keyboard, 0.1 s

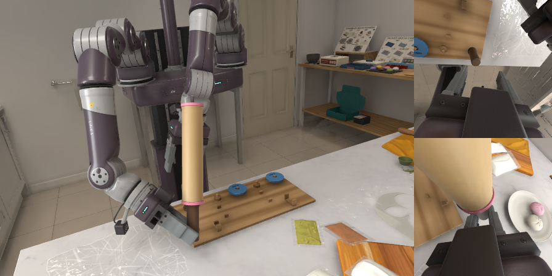R -70 408 474, 76 60 -24, 1 -38 -92, 26. L -97 341 661, -30 95 -4, -88 -29 -39, 68. Base. Camera 1387, -3 37 93, 100 9 0

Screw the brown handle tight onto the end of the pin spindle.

R> x26 L> f8 w1 l5
